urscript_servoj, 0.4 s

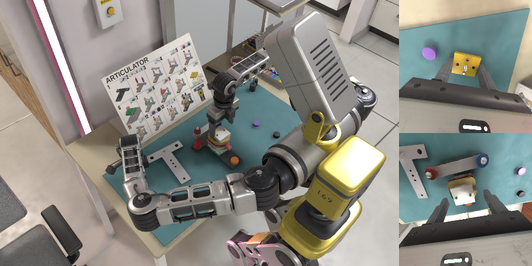R joints 95 11 -92 99 -86 88 88, 376 30 148, 0 0 -100, -1 -100 0, 81. L joints 76 59 -90 86 83 -77 97, 472 350 22, 0 0 -100, 93 -36 0, 55. Torso joints 387. Base. Camera -203 657 1138, 48 -43 -77, -67 -74 -1
servoj([1.6528, 0.1890, -1.6038, 1.7224, -1.4935, 1.5366, 1.5395]) # right
rq_move(66) # right
servoj([1.3207, 1.0248, -1.5751, 1.5092, 1.4492, -1.3453, 1.6981]) # left
rq_move(128) # left
set_torso([0.387])
set_base([0.000, 0.000, 0.0000])

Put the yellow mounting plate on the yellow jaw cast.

servoj([1.6725, 0.3244, -1.5878, 1.8287, -1.4681, 1.5650, 1.5119]) # right
rq_move(152) # right
servoj([1.3202, 1.0249, -1.5746, 1.5080, 1.4503, -1.3452, 1.6968]) # left
rq_move(151) # left
set_base([0.000, 0.000, -0.0001])
